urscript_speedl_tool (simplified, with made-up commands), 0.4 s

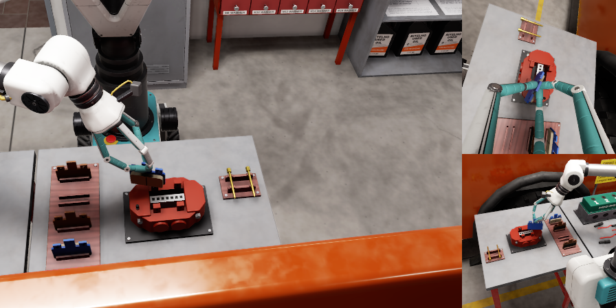R -99 862 670, 49 87 -7, -13 -1 -99, 1, tips 0 -9 199, 4 4 199, -4 3 198. Camera 1027, 8 77 64, 100 -10 0

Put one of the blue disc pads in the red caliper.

speedl(in_tool([0.056, -0.007, 0.053, 0.18, 0.01, -0.32]), a=5)
rq_move(251)
set_thumb([0.000, 0.000, 0.000])
set_index([0.000, 0.000, 0.000])
set_middle([0.000, 0.000, 0.000])
